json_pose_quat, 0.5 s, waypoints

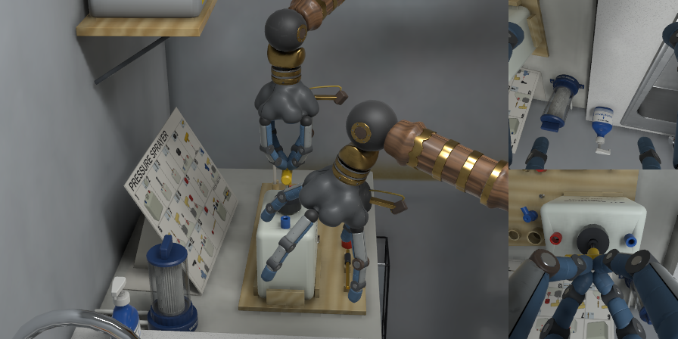R 586 299 299, 0 0 -100, 33 95 0, 5, tips 0 -13 177, 13 -1 176, 0 11 176, -12 0 176. L 402 543 268, 36 5 -93, -91 23 -35, 195, tips 0 110 179, 110 0 179, 0 -110 179, -110 0 179. Base. Camera -191 1672 1084, 47 -76 -45, -86 -52 -3
{"right": {"position": [0.586, 0.299, 0.299], "rotation": [0.001, 0.165, 0.986, 0.000], "gripper": 0.005, "thumb": [0.000, -0.013, 0.177], "index": [0.013, -0.001, 0.176], "middle": [0.000, 0.011, 0.176], "ring": [-0.012, 0.000, 0.176]}, "left": {"position": [0.402, 0.543, 0.268], "rotation": [0.159, -0.613, 0.768, -0.098], "gripper": 0.195, "thumb": [0.000, 0.110, 0.179], "index": [0.110, 0.000, 0.179], "middle": [0.000, -0.110, 0.179], "ring": [-0.110, 0.000, 0.179]}, "base": [0.000, 0.000, 0.000]}

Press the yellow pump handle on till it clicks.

{"right": {"position": [0.585, 0.298, 0.282], "rotation": [0.003, 0.170, 0.985, 0.001], "gripper": 0.015, "thumb": [0.000, -0.016, 0.179], "index": [0.018, 0.001, 0.181], "middle": [0.000, 0.019, 0.180], "ring": [-0.018, 0.000, 0.180]}, "left": {"rotation": [0.161, -0.614, 0.766, -0.097]}}
